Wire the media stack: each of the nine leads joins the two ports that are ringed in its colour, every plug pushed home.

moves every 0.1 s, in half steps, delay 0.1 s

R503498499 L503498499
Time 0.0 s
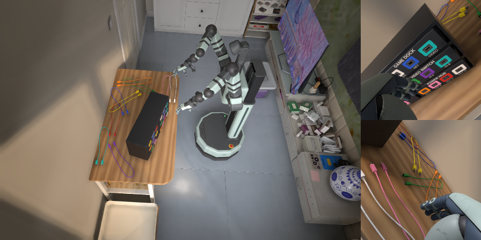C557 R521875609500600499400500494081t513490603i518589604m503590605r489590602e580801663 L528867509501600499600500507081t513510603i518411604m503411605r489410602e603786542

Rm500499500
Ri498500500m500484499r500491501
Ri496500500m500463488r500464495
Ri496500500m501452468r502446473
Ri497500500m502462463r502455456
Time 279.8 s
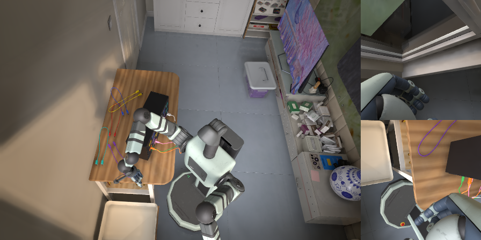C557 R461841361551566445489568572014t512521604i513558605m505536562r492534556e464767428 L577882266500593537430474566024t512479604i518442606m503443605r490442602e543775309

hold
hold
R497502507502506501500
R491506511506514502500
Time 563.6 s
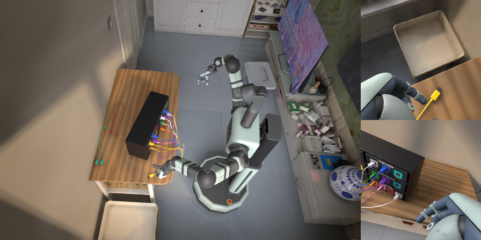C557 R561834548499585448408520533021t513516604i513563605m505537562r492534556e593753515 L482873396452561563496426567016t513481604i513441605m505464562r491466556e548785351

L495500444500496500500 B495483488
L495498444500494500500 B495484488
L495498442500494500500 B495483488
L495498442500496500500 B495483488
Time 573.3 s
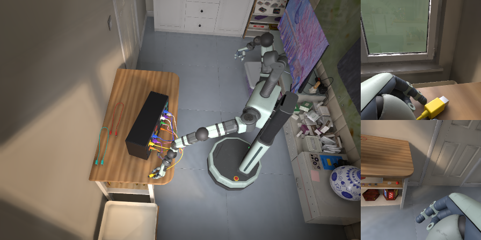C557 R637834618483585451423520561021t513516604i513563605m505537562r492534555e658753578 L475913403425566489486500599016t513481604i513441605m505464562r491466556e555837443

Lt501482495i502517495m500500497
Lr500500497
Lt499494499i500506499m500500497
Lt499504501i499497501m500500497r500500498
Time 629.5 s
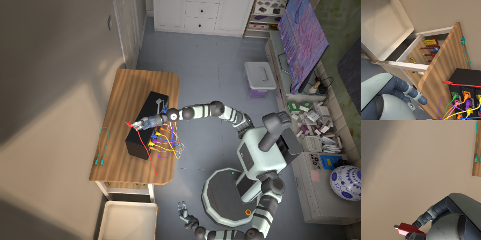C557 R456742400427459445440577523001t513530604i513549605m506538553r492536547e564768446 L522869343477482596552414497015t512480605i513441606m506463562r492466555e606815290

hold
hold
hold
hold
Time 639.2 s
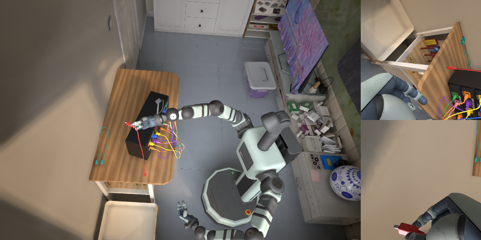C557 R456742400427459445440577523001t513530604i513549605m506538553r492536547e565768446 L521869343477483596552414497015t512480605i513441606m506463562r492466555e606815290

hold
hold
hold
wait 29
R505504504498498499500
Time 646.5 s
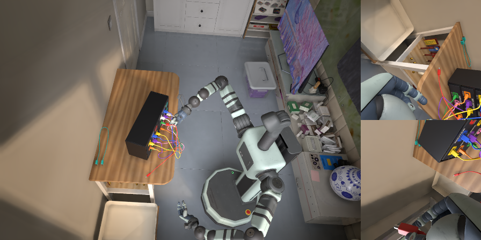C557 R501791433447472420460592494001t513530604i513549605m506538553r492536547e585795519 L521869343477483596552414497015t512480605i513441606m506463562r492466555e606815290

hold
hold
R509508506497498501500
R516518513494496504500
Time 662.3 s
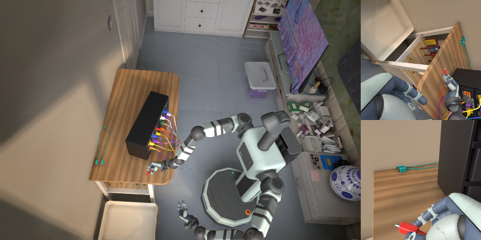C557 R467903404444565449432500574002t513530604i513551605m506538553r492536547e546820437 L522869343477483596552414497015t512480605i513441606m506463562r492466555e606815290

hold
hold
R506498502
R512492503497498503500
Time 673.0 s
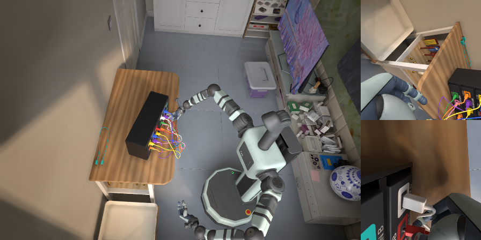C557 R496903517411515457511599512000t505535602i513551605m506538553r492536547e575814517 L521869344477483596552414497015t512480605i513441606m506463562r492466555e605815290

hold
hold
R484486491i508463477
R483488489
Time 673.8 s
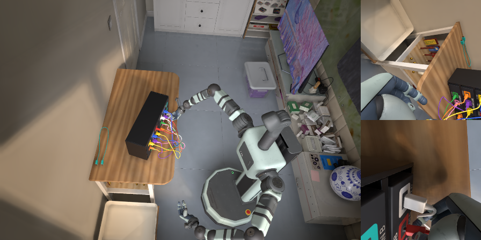C557 R496903517411515457511599512000t505535601i513551605m506538553r492536547e575814517 L522869344477483596552414497015t512480605i513441606m506463562r492466555e606815290

R483484489
R482484486
R482484486
R481484488
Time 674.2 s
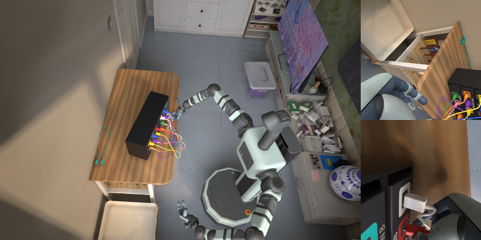C557 R496903516411515457511599512000t505536601i513551605m506538553r492536547e575814517 L522869344477483596552414497015t512480605i513441606m506463562r492466555e606815290

R481482493
R484478496
R486476497
R484476496
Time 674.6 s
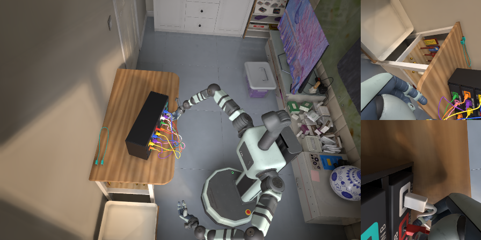C557 R496902517411515457511599512000t505536601i513552606m506538553r492536547e575813517 L521869344477483596552414497015t512480605i513441606m506463562r492466555e606815290

R484478496
hold
R484484491
R483488489
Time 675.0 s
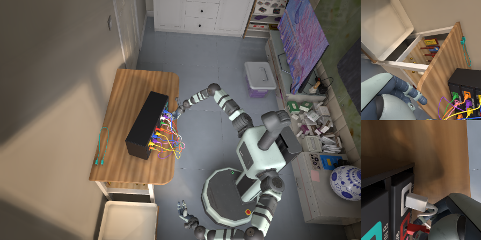C557 R496902517411515457511599512000t506537601i513554606m506538553r492536547e576813518 L521869344477483596552414497015t512480605i513441606m506463562r492466555e606815290

R483486489
hold
hold
hold
R483484489
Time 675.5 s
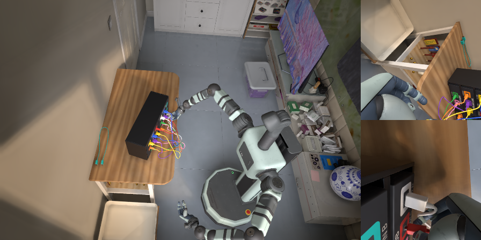C557 R496902517411515457511599512000t506537601i513553606m506538553r492536547e575813517 L522869344477483596552414497015t512480605i513441606m506463562r492466555e606815290

R482482486
hold
R481482488
R482480491
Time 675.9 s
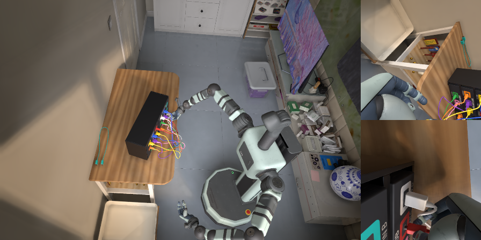C557 R496902516411515457511599512000t506537601i513553606m506538553r492536547e575813517 L522869344477483596552414497015t512480605i513441606m506463562r492466555e606815290

R483476495
R484476498
R484476498
R484476496
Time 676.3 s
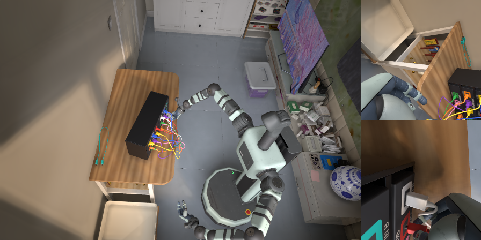C557 R496902517411516457512599512000t506538601i513555606m506538553r492536547e575812517 L521869344477483596552414497015t512480605i513441606m506463562r492466555e606815290

hold
R484484491
R483486489
R483486489
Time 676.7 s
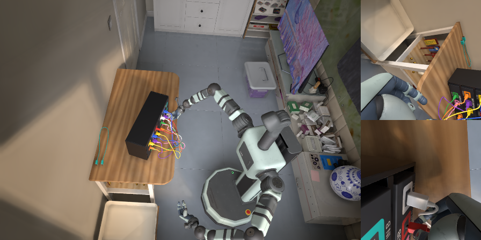C557 R496901517411515457511599512000t507539600i513556606m506538553r492536547e576812517 L521869344477483596552414497015t512480605i513441606m506463562r492466555e606815290

hold
hold
hold
R492492493t510523487i508461479
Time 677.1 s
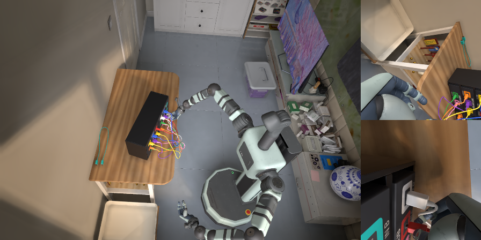C557 R496901516411515457511599512000t507539600i513556606m506538553r492536547e575813517 L522869344477483596552414497015t512480605i513441606m506463562r492466555e606815290

R500500494t509518491i506465484
R505502493t508515493i505469487
R507502494t507514494i504473489
R506498496t507515494i504476490
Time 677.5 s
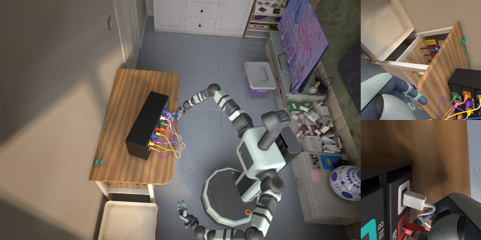C557 R496903516411513457509599512000t508535602i514552606m506538553r492536547e576814518 L521869344477483596551414497015t512480605i513441606m506463562r492466555e606815290

Rt506514494i502478491
Rt506512496i502482493
Rt505507498i502488496
R501496498t504505499i498489497
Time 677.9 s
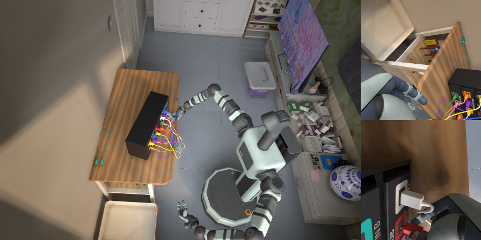C557 R497903515411513457509599512000t509533603i515551606m506538553r492536547e576814518 L521869344477483596552414497015t512480605i513441606m506463562r492466555e606815290

Rt504505499i500490497
Ri500491497m500500501
Rr500500501
Ri501491497
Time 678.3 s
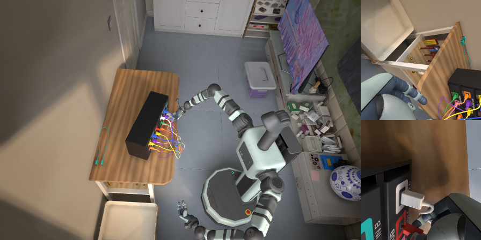C557 R497903515411513457508599512001t510530604i514550606m506538553r492536547e576814518 L521869344477483596552414497015t512480605i513441606m506463562r492466555e606815290

hold
Rm500500501
Rt503504499i500495499m500499502r500499502
Rt503497500i500501500m500500504r500499504
Rt502493500i499505500m499499506r500499505
Rt502493500i499506499m500500504r500499505
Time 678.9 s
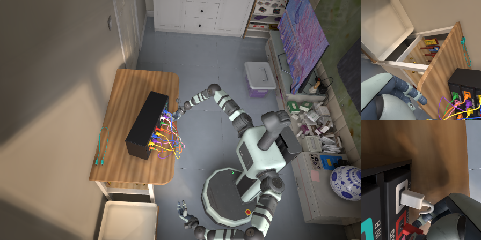C557 R497903515411513457508599512004t512528605i513552606m506537557r492535551e576814518 L521869344477483596552414497015t512480605i513441606m506463562r492466555e606815290

Rt501494500r500499504
Rt500497500m500500502
Rt500499500i500501500
hold
Rm500500502
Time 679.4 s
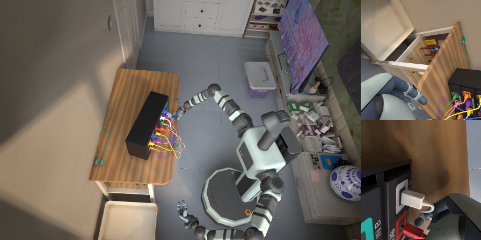C557 R497903515411513457508599512012t513522605i513556605m505537561r492534555e576814518 L521869344477483596552414497015t512480605i513441606m506463562r492466555e606815290

hold
R511500494
R520504487
R523504486
R522506487
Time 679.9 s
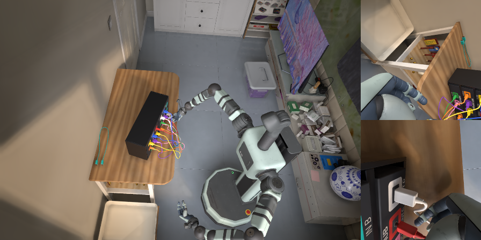C557 R499904514411513457508599512012t513522605i513556605m506537562r492534555e577813518 L521869344477483596552414497015t512480605i513441606m506463562r492466555e606815290

R513502490
hold
hold
hold
R502494501506498502500t500504500i500498500
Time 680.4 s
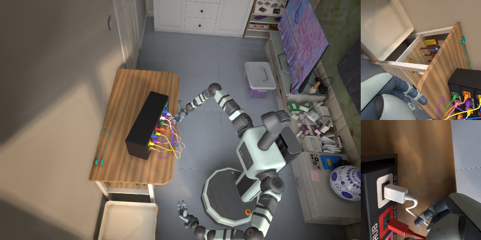C557 R501904512411513457508599512012t513522605i513556605m506537562r492534555e577813519 L521869344477483596552414497015t512480605i513441606m506463562r492466555e606815290

R501492503511498504500t500505500i500496500
R500492500511498504500t500505500
R500494500507500505500t500505500i500496500
Rt500505500i500496500
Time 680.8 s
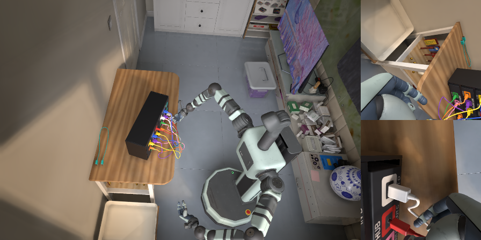C557 R501904513411513457506598518006t513526605i513554605m506537562r492534555e577812518 L521869344477483596552414497015t512480605i513441606m506463562r492466555e606815290

Rt500505500i501496500
Rt500505500i501496500
Rt500505500i501496500
Rt500501500i500499500
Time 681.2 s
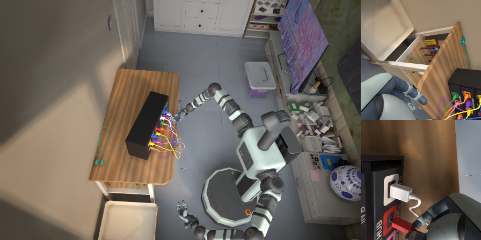C557 R501903513411513457505598519000t513531605i513550605m506537562r492534555e577812518 L521869344477483596552414497015t512480605i513441606m506463562r492466555e606815290

Rt500505498i500495498m500500499
Rt501508497i501492497m500500497r500500497
Ri501493497
Rt501507498i501494498m500500497
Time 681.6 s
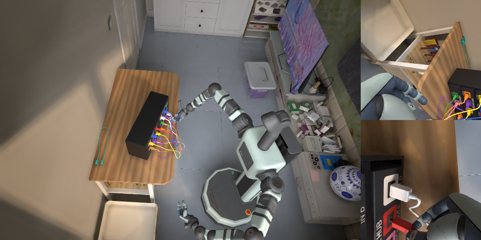C557 R501903513411512457505598518000t512533605i513548605m506537561r492534555e577812518 L521869344477483596552414497015t512480605i513441606m506463562r492466555e606815290

Rm500500497r500500498
R502496501r500500498
R499494508501496498500m500500497r500500498
R498490514500492496500
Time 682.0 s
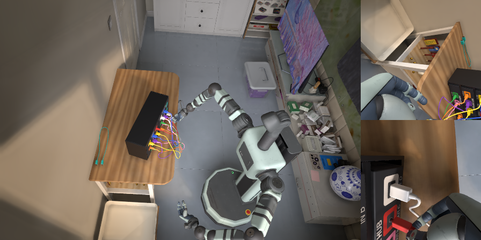C557 R501903513411513457505598518000t512533604i513549605m506537558r492534551e577812518 L521869344477483596552414497015t512480605i513441606m506463562r492466555e606815290

R496490511t501507498i501493498m500500498r500501498
R490490504t502508497i502491497m500500498
R485492500t502510497i502490497m500500498r500501498
R482490501t502511496i502488496
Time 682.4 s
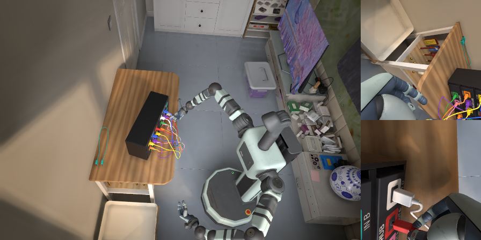C557 R501902515413515454507598518000t511534604i513549605m506537555r492535549e577812518 L522869344477483596552414497015t512480605i513441606m506463562r492466555e606815290

R480490501t502512495i502487495m500501498r500501498
R477488499t503513495i503485495
R474486500
R472484500
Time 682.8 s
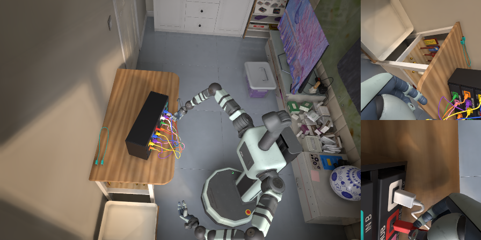C557 R501903515413516454509598518000t510536603i513550606m506538553r492536547e576812518 L522869344477483596552414497015t512480605i513441606m506463562r492466555e605815290

R472484500
hold
hold
R469486492
R467486487
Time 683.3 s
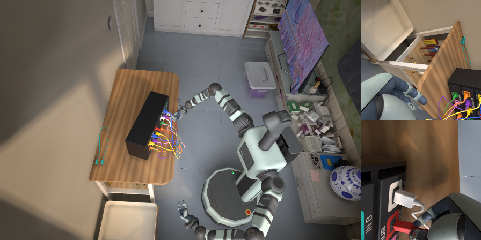C557 R500903515413517454509598518000t510536603i513551606m506538553r492536547e576812518 L522869343477483596552414497015t512480605i513441606m506463562r492466555e605815290

R466486488
hold
R475484498
R475480503
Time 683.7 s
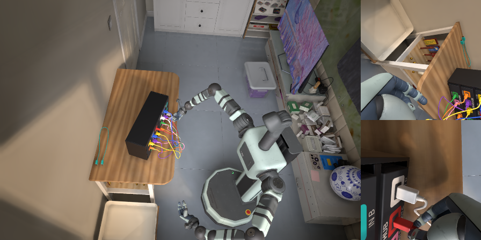C557 R499902514413517454509598518000t512536604i514549606m506538553r492536547e575812517 L522869343477483596552415497015t512480605i513441606m506463562r492466555e605815290

R477480504
R477478504
hold
hold
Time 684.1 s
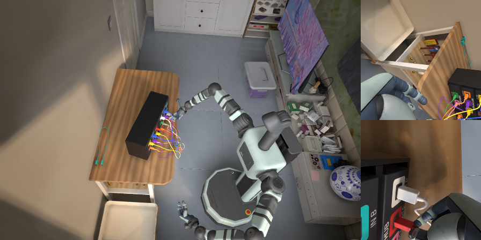C557 R499902514413517454509598518000t511537603i513552606m506538553r492536547e576811517 L522869343477483596552414497015t512480605i513441606m506463562r492466555e605815290

R474486500
R473488498
hold
R475488498
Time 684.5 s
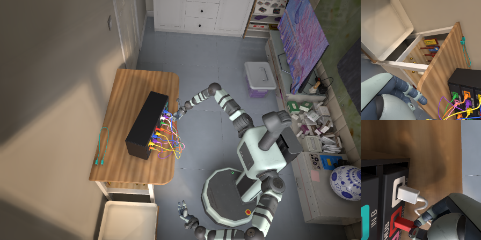C557 R499902514413517454509598518000t512538603i513552606m506538553r492536547e576811517 L522869343477483596552414497015t512480605i513441606m506463562r492466555e605815290

hold
hold
R483492500
R491498501
R497500501
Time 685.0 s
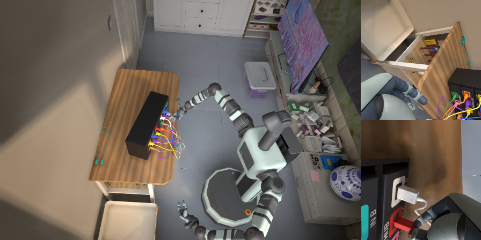C557 R499902514413516454509598518000t512537603i514551606m506538553r492536547e576811517 L522869343477483596552414497015t512480605i513441606m506463562r492466555e605815290

R502502501
R504500500
R504500500
hold
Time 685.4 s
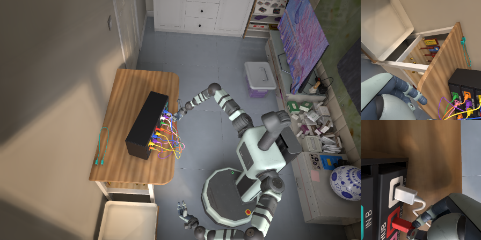C557 R500903514413515454507598518000t513535604i515548606m506538553r492536547e576812518 L521869343477483596552414497015t512480605i513441606m506463562r492466555e606815290

R504498500
hold
Rt501512496i501487495
Rt501507498i500491497
Rt500506498i499493497
Rt500505498i500494498m500499501r500500501
Rt500498499i500500499m500498503r500499504
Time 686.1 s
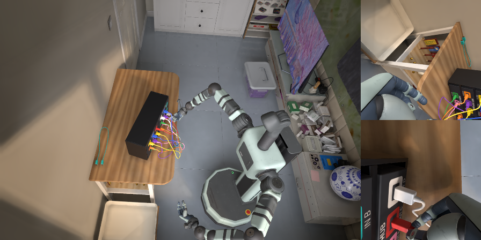C557 R500903514412514454506598519000t513534605i513549606m506538553r492536547e577812518 L521869344477483596552414497015t512480605i513441606m506463562r492466555e606815290

Rt500490500i500507500m500500505
Rt500488500i499509500m500499505r500499505
Rt500489500i499509500r500499505
Rt500494500i499504500m500500502
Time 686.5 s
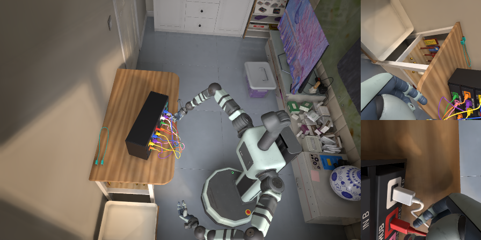C557 R501903514412514454506598519009t513525604i513555605m506537558r492534552e577812518 L521869344477483596552414497015t512480605i513441606m506463562r492466555e606815290

Rm500500502r500500503
hold
R504496500m499500502r500500501
Rm499500502
R510494502
